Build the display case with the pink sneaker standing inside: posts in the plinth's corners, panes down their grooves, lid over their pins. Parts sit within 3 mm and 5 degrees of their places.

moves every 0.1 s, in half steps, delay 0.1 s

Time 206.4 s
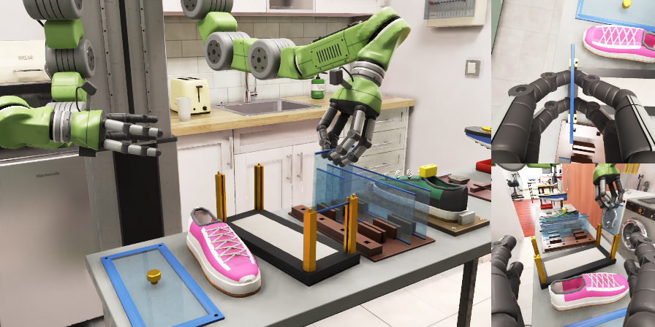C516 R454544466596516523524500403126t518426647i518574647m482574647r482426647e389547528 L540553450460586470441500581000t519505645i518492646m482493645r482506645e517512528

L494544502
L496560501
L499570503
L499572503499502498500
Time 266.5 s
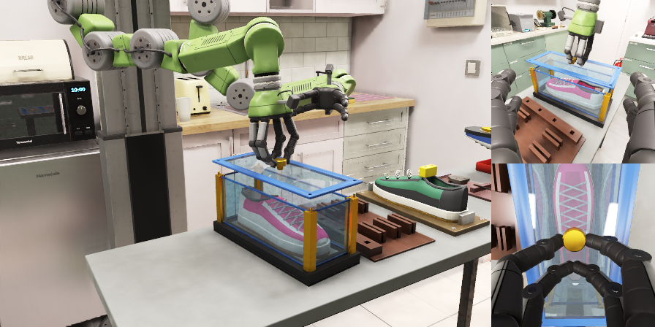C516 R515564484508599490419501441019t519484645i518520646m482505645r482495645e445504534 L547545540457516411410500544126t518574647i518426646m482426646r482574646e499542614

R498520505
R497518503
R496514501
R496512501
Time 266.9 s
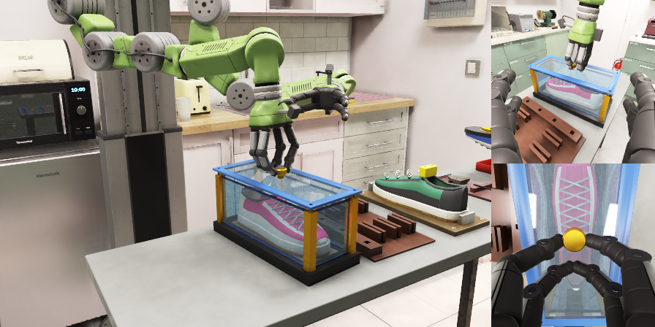C516 R515569485508599490420501441019t519484645i518520646m482505645r482495645e445506534 L547545540457516411410500544126t518574647i518426646m482426646r482574646e499542614

R494512502
R495510504
R497504503
R497504503
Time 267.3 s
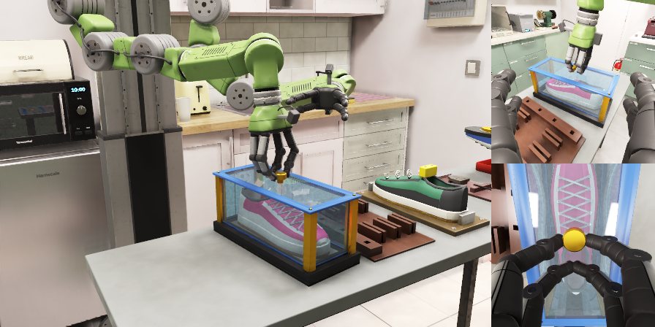C516 R515571485508599490420501441019t519484645i518520646m482505645r482495645e445508534 L547545540457516411410500544126t518574647i518426646m482426646r482574646e499542614

R496504501
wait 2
Rt500515493i500476490m500478487r500522487
R496502501t500501500i500499500m500499500r500501500
R496500501t500499500i500501500m500501500r500499500
R496498501t500499500i500501500m500501500r500499500
R496486501t500498499i500501499m500501499r500499499
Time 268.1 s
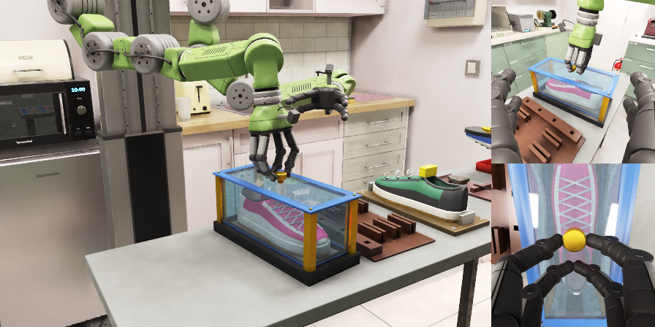C516 R515571485509599490420501441023t519482646i518522646m482506646r482493646e445508534 L547545540457516411410500544126t518574647i518426646m482426646r482574646e499542614

R494470502t500498500i500501500m500502500r500498500
R491450505497500497500t500491500i500508500m500513500r500488500
R485436510491500493500t500486501i500514501m500522501r500478501
R475432518485500489500t500482501i500518501m500525501r500475501e462530534 Le502498499
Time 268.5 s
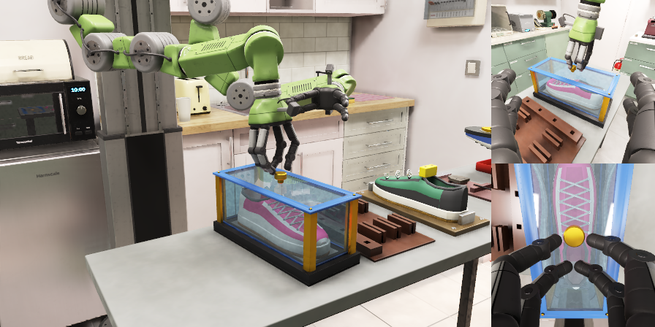C516 R515566485509599489420501441030t519478646i518524646m482511646r482490646e444506535 L547545540457516411410500544126t518574647i518426646m482426646r482574646e499542614

R464434524476500483500t500482500i500519500m500524500r500476500
R456436530473500480500t500482500i500518500m500521500r500479500
R454436531471500479500t500483500i500518500m500520500r500480500
R455440528471502479500t500490500i500511500
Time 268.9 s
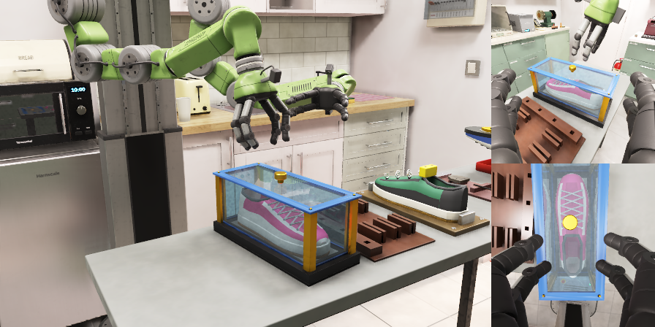C516 R509552489520594474420501440075t519455646i518546647m482540647r482460647e433515544 L547545540457515411410500544126t518574647i518426646m482426646r482574646e499542614

R459446527473502480500t500497500i500504500
R469460520480500486500i500499500
R479474512486500492500i500497500
R489488504492500497500i500497500
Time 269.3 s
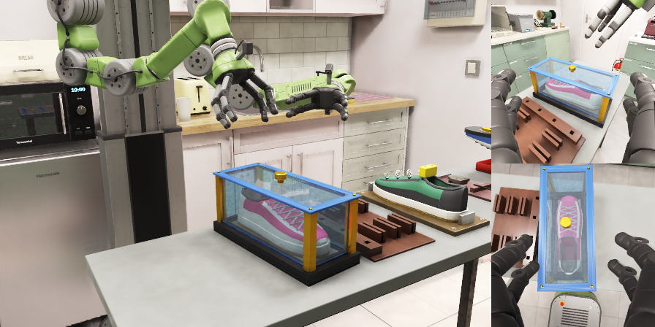C516 R502540494533584457420501441094t519446647i518556647m482553647r482447647e421523554 L547545540457516411410500544126t518574647i518426646m482426646r482574646e499542614

hold
R498498501
hold
hold
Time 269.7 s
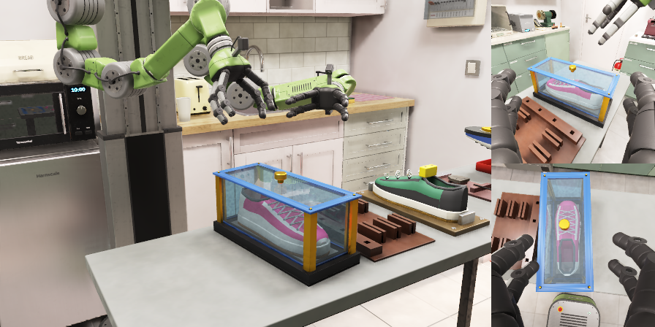C516 R501539495534582454420500441091t519447647i518554647m482553647r482447647e420524555 L547545540457516411410500544126t518574647i518426646m482426646r482574646e499542614

hold
hold
hold
hold
